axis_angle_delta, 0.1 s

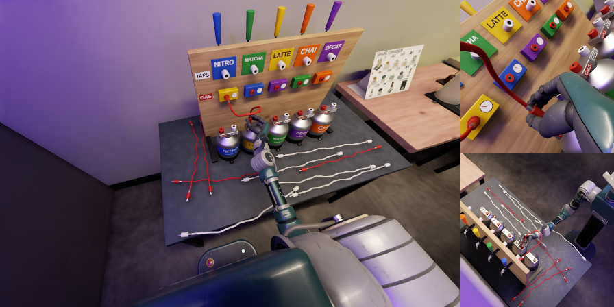R 595 -256 222, 94 34 -5, 35 -94 5, 10, tips 17 34 124, 26 57 127, 8 61 128, -10 43 56, -22 42 51. Base. Head -16 56. Camera 117 -22 720, 54 -15 -83, -28 -96 0

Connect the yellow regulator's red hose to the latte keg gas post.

position: -0.1 -0.1 -1.3; rotation: 0.17 0.97 -0.17 1.0; gripper: 0.0; thumb: -0.1 1.5 -0.5; index: -0.5 -1.2 -0.5; middle: -0.2 -1.5 -0.7; ring: 0.0 0.0 0.0; little: 0.0 0.0 0.0
base: 0.0 0.0 0.0
